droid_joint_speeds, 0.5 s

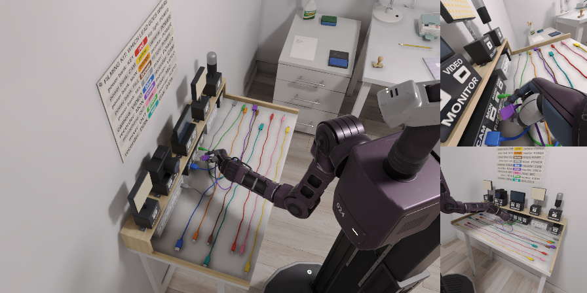R joints 4 -1 60 80 -44 -36 131, 276 -568 851, 63 -57 -53, -75 -62 -23, 0, tips 1 30 103, 23 45 106, 5 38 52, -9 36 47, -18 32 45. Torso joints 823. Base. Camera 555 289 2048, -22 -58 -78, -93 36 0

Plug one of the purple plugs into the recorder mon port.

[-0.39, -0.24, -0.77, 0.70, 0.09, -0.91, 0.43, 1.00, 0.000, 0.000, 0.000, 0.000, 0.000, 0.000, 0.000, 0.000, 0.000, 0.000, 0.000, 0.000, 0.000, 0.000, 0.000, 0.002, 0.000, 0.000, 0.000]
